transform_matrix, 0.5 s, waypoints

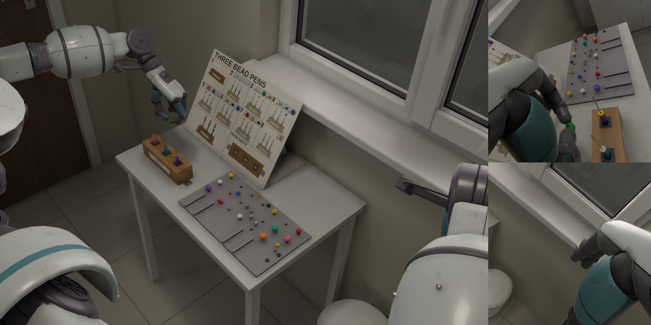R 594 -582 1175, -1 0 -100, 100 0 -1, 119, tips 21 -14 152, 30 130 154, 6 130 155. L 783 315 889, -9 -5 -99, -21 98 -3, 0, tips 24 -43 133, 27 -72 135, 9 -55 84. Base. Camera -16 -640 1823, 57 47 -67, 64 -77 0
right matrix: 0.000 1.000 -0.008 0.594 1.000 0.000 0.002 -0.582 0.002 -0.008 -1.000 1.175; gripper: 0.119; thumb: 0.021 -0.014 0.152; index: 0.030 0.130 0.154; middle: 0.006 0.130 0.155
left matrix: -0.974 -0.207 -0.094 0.783 -0.203 0.978 -0.046 0.315 0.101 -0.025 -0.995 0.889; gripper: 0.000; thumb: 0.024 -0.043 0.133; index: 0.027 -0.072 0.135; middle: 0.009 -0.055 0.084
base: 0.000 0.000 0.000

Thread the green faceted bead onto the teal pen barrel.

right matrix: 0.000 1.000 -0.008 0.594 1.000 0.000 0.001 -0.582 0.001 -0.008 -1.000 1.175
left matrix: -0.846 -0.523 -0.106 0.767 -0.518 0.853 -0.072 0.327 0.128 -0.006 -0.992 0.898; thumb: 0.025 -0.047 0.132; index: 0.027 -0.068 0.134; middle: 0.009 -0.055 0.081
